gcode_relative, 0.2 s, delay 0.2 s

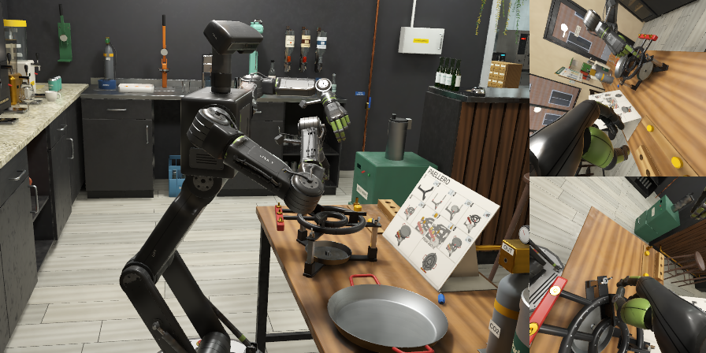R 332 20 209, 14 -31 -94, 9 95 -30, 0, tips 33 78 94, 29 110 121, 5 40 64, -10 38 58, -22 38 54. L 403 429 311, 42 -3 -90, -14 98 -10, 26, tips 16 -26 125, 24 -67 125, 6 -67 125, -10 -40 66, -21 -39 60. Base. Camera 409 -1615 734, -14 95 -28, 99 16 5

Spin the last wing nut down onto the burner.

T1 G91 G1 X-2.5 Y-4.3 Z-18.5
T2 G91 G1 X0.2 Y0.5 Z-0.2 A0.0 B0.0 C0.0 S26.2
